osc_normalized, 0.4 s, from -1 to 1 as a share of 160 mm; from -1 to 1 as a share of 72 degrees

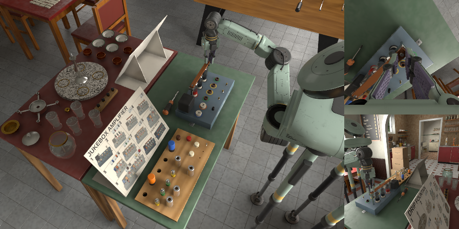R 679 -341 162, 0 0 -100, -70 -71 0, 16. Base. Camera 303 780 1189, 29 -53 -79, -89 -46 -2

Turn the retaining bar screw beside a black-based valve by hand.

[0.020, 0.015, -0.003, 0.001, 0.001, -0.487, 0.90, 0.000, 0.000, 0.000]
